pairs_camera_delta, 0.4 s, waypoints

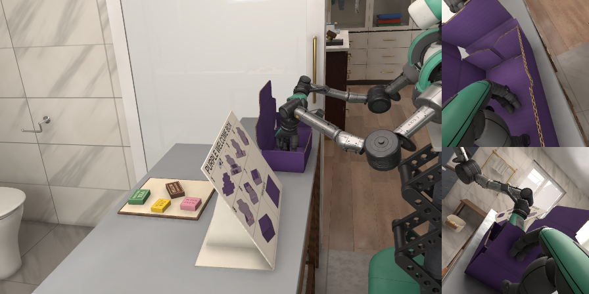R 314 -105 1658, -13 97 -21, -30 -24 -92, 39, tips 15 20 124, 23 74 125, 6 74 125, -10 40 66, -21 39 60. L 259 39 1511, 7 97 22, -1 22 -98, 41, tips 15 -19 125, 24 -75 125, 6 -75 125, -10 -40 66, -21 -39 59. Base. Camera 645, -8 -92 -38

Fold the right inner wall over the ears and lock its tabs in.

R: position x=-13 y=+30 z=-26 rotation rx=+1.5 ry=+0.0 rz=-0.5 grip=+1 thumb thumb_x=+0 thumb_y=+0 thumb_z=+0 index index_x=+0 index_y=+0 index_z=+0 middle middle_x=+0 middle_y=+1 middle_z=+0 ring ring_x=+0 ring_y=+0 ring_z=+0 little little_x=+0 little_y=+0 little_z=-1 | L: position x=+1 y=+17 z=+3 rotation rx=-2.0 ry=+0.3 rz=-0.3 grip=+6 thumb thumb_x=+0 thumb_y=+0 thumb_z=+0 index index_x=+1 index_y=-13 index_z=+2 middle middle_x=+1 middle_y=+0 middle_z=+0 ring ring_x=+0 ring_y=+0 ring_z=+0 little little_x=+1 little_y=+0 little_z=-1 | base forward=+0 left=+0 turn_left=+0.0
